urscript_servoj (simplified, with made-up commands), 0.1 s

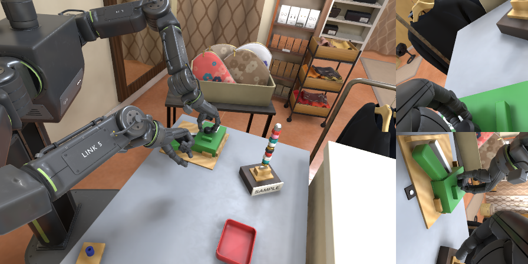R joints 92 78 -98 138 45 -46 -2, 472 -223 128, 60 -27 -76, 41 91 0, 12, tips 13 22 104, 13 56 105, 5 37 63, -8 34 55, -18 32 50. L joints 107 10 -122 95 65 -64 104, 552 -8 59, -1 0 -100, -99 -14 1, 26, tips 12 -20 105, 20 -58 105, 5 -58 105, -8 -36 47, -18 -35 43. Torso joints 658. Base. Camera 439 -676 585, 9 77 -63, 100 -6 8
right: servoj([1.5972, 1.3546, -1.7077, 2.4031, 0.7895, -0.8043, -0.0282])
right: rq_move(218)
right: set_thumb([0.013, 0.022, 0.104])
right: set_index([0.013, 0.056, 0.105])
right: set_middle([0.005, 0.037, 0.063])
right: set_ring([-0.008, 0.034, 0.055])
right: set_little([-0.018, 0.032, 0.050])
left: servoj([1.8630, 0.1700, -2.1211, 1.6641, 1.1335, -1.1204, 1.8200])
left: rq_move(174)
left: set_thumb([0.012, -0.020, 0.105])
left: set_index([0.020, -0.058, 0.105])
left: set_middle([0.005, -0.058, 0.105])
left: set_ring([-0.008, -0.036, 0.047])
left: set_little([-0.018, -0.035, 0.043])
set_torso([0.658])
set_base([0.000, 0.000, 0.0000])

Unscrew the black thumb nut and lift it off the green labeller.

right: servoj([1.5977, 1.3566, -1.7078, 2.4031, 0.7906, -0.8037, -0.0297])
right: rq_move(216)
right: set_thumb([0.012, 0.022, 0.104])
right: set_index([0.013, 0.057, 0.105])
right: set_middle([0.005, 0.037, 0.062])
right: set_ring([-0.009, 0.034, 0.056])
right: set_little([-0.017, 0.032, 0.050])
left: servoj([1.8302, 0.3415, -2.0900, 1.7133, 1.0984, -0.7699, 1.2273])
left: rq_move(156)
left: set_thumb([0.012, -0.017, 0.105])
left: set_index([0.020, -0.060, 0.105])
left: set_middle([0.005, -0.061, 0.105])
left: set_ring([-0.008, -0.035, 0.052])
left: set_little([-0.018, -0.034, 0.046])
set_base([0.000, 0.000, -0.0001])
